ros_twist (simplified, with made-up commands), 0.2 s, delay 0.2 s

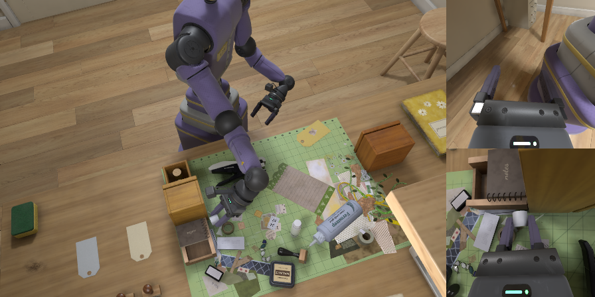R 331 -495 780, -42 -58 -70, -78 62 -6, 25. L 234 6 590, -21 -93 -30, -93 28 -22, 68. Camera 590 -787 1771, -30 43 -85, 88 47 -7

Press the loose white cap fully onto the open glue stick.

right_twist: {linear: {x: 0.062, y: 0.067, z: 0.146}, angular: {x: -0.18, y: -0.40, z: -0.13}}
right_gripper: {position: 0.000}
left_twist: {linear: {x: 0.000, y: 0.000, z: 0.000}, angular: {x: 0.00, y: 0.00, z: 0.00}}
left_gripper: {position: 0.068}
